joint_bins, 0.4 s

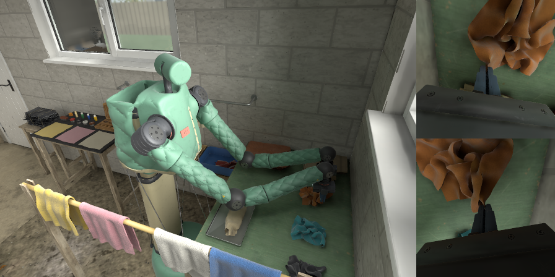R joints 42 -11 -32 65 10 -100 -64, 888 157 881, 11 1 -99, 98 14 11, 2. L joints 32 8 -2 81 8 -107 -90, 895 315 882, 11 0 -99, -99 2 -11, 3. Torso joints 816. Base. Camera 765 -1029 1974, -37 77 -53, 92 40 -6

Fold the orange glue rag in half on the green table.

125 130 129 140 125 124 135 8 125 129 129 137 128 125 130 9 128 128 128 128
